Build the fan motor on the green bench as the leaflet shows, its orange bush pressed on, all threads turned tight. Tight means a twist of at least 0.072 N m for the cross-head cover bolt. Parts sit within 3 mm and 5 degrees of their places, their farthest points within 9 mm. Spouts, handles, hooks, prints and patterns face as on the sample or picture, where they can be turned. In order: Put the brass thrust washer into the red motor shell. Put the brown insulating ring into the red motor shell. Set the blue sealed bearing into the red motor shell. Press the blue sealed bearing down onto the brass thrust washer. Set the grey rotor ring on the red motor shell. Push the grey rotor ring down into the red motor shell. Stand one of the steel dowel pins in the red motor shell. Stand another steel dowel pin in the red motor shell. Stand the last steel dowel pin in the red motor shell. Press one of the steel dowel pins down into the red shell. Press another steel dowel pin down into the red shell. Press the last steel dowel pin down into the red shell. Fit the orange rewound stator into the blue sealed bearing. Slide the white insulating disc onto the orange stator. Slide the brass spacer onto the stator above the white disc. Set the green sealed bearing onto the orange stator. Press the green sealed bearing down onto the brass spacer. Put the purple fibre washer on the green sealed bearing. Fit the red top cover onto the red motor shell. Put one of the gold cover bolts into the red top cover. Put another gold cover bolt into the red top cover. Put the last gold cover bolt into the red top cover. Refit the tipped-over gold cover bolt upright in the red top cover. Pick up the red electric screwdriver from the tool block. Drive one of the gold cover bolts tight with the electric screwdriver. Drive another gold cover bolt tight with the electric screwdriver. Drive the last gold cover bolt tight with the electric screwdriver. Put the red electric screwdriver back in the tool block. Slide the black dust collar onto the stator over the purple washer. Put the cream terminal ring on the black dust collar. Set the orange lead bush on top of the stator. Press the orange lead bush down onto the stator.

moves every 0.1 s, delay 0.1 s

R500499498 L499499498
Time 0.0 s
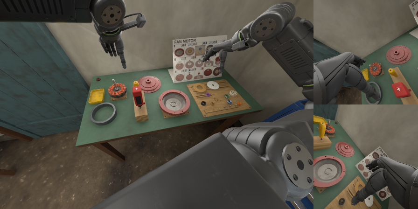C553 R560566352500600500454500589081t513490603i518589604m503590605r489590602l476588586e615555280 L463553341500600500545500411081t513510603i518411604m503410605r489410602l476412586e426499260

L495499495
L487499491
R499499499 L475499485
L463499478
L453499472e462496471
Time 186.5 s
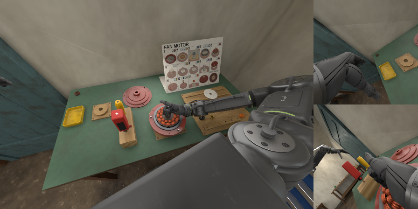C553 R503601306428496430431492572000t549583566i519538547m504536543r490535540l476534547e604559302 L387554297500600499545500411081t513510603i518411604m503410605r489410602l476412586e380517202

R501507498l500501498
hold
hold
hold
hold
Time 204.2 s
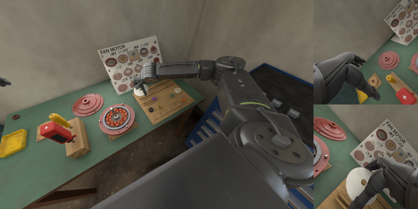C553 R468610356496600504434494575081t513481599i517579606m502579605r490596598l476595581e560558330 L387554297500600500545500411081t513510603i518411604m503410605r489410602l476412586e380517202

R463480454
R466483458499499500500
R470485463e467493504
R475488468e470486503
R479491472500499500500e473481502
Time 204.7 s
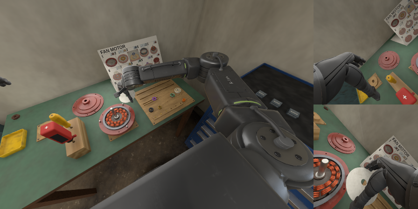C553 R454603339497600504433495574081t513481599i517579606m502579605r490596598l476595581e545555333 L387553297500600500545500411081t513510603i518411604m503410605r489410602l476412586e380517202

R483495478e475483500
R488500484e482486500
R493502490e488491500
R497503494e493496499
hold
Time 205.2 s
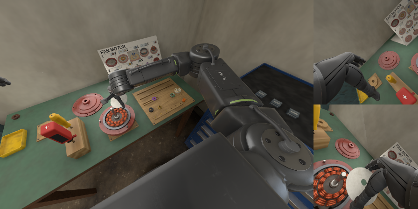C553 R447602331497600504432495573081t513481599i517579606m502579605r490596598l476595581e538550333 L387554297500600500545500411081t513510603i518411604m503410605r489410602l476412586e380517202

R501500499
hold
hold
hold
hold
R502499500
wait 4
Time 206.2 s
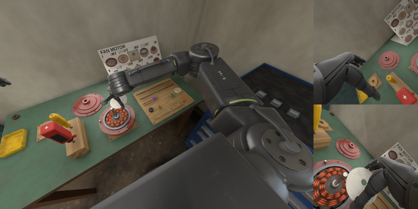C553 R447602331497600504432495573081t513481599i517579606m502579605r490596598l476595581e538550333 L387554297500600500545500411081t513510603i518411604m503410605r489410602l476412586e380517202

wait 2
R496500494496500504500
R491502488492500508500
R487503483489500511500
R486503482489500512500
R487503483491500509500
R488503485
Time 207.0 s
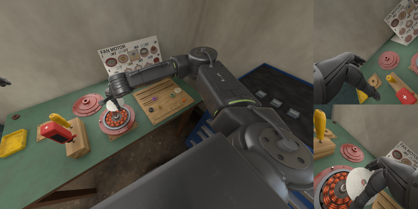C553 R442603325484598491433496574081t513481599i517579606m502579605r490596598l476595581e538555332 L387554297500600500545500411081t513510603i518411604m503410605r489410602l476412586e380517202

R492504489497500503500
R495505493
R499505497
R501505498
R501503499
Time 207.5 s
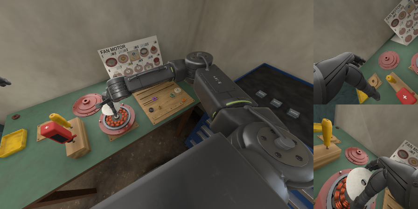C553 R439605322482598488433496574081t513481599i517579606m502579605r490596598l476595581e536557332 L387554297500600500545500411081t513510603i518411604m503410605r489410602l476412586e380517202

R501503499
R501503500
R501503500
R502503500e499498500
R502503499
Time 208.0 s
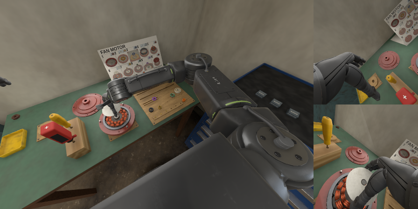C553 R439607322482598488433496574081t513481599i517579606m502579605r490596598l476595581e536558332 L387554297500600500545500411081t513510603i518411604m503410605r489410602l476412586e380517202

hold
R501501499
hold
hold
R501504499
R502509499
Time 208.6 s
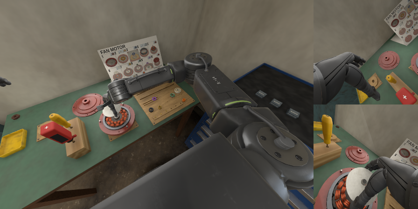C553 R439608322482598489433496574081t513481599i517579606m502579605r490596598l476595581e536558332 L387554297500600500545500411081t513510603i518411604m503410605r489410602l476412586e380517202

R502515499
R502520499
R502523499
R501523500
R502522499
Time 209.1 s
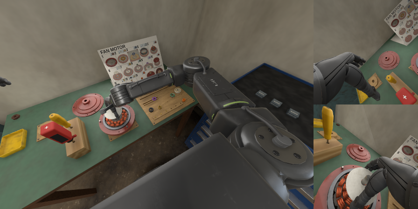C553 R440615322482598488433496574081t513481599i518579606m502579605r490596598l476595581e536563331 L387554297500600500545500411081t513510603i518411604m503410605r489410602l476412586e380517202

R502519499
R502516499
R501511500
R501507500
hold
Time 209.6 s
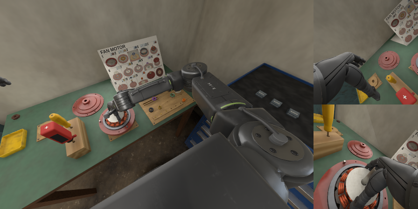C553 R440623322482598488433496574081t513481599i518579606m502579605r490596598l476595581e536567331 L387554297500600500545500411081t513510603i518411604m503410605r489410602l476412586e380517202

hold
hold
hold
Rt500501500i500499500m500499500
Rt499500500i500499500m500499500
Rt500499499i500501500m500501500r500501499l500501499
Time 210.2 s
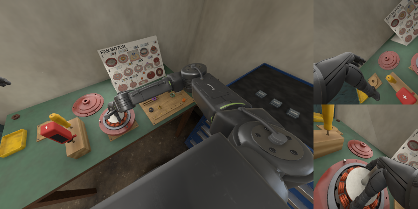C553 R440623322482598488433496574081t513480599i518579606m502579605r490596598l476595581e536567330 L387554297500600500545500411081t513510603i518411604m503410605r489410602l476412586e380517202

Rt500498499i500502500m500502500r500502499l500502498
Rt499498498i500503500m500503500r500503498l500503498
Rt500497498i500503500m500503500r500504498l500504497
Rt498495496i500513495m500513498r500507495l500504496
Rt500499499i500513495m501515497r500504497l500500499
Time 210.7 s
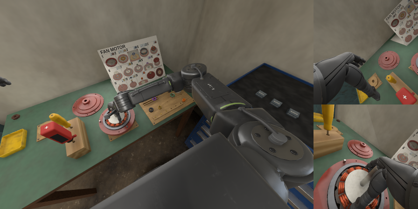C553 R440623322482598488433496574081t512476596i518585605m502584605r490601596l476597578e536567330 L387554297500600500545500411081t513510603i518411604m503410605r489410602l476412586e380517202

R501495499t500502501m501512497r500501499l500498502
R501488499t502504503i500505498r500498502e499490502
R501478499t502504503r500496503
R502469500t502504502r500496503l500499501
R502462500t500504502r500495503
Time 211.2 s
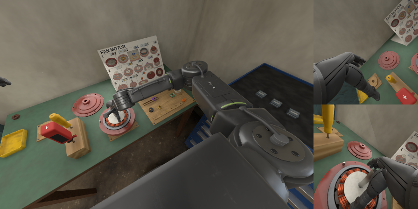C553 R440616322482598489433496574081t514481599i518595601m503596602r490599597l477595581e536563331 L387554297500600500545500411081t513510603i518411604m503410605r489410602l476412586e380517202

R501458499t499503501
R501460499
R501466499e500480502
R501476500e499484501
R501486500
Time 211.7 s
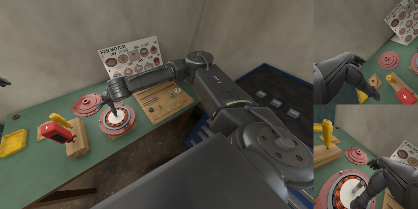C553 R440603322482598489433496574081t513483599i518595601m503596602r490597598l477594581e536555332 L387554297500600500545500411081t513510603i518411604m503410605r489410602l476412586e380517202

hold
hold
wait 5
Rt500501501i501499501m501499500r500493502
Rt500503502i502496502m501497501r500466500l501482508
Rt500505503i502494503m502495502r501442480l504453503
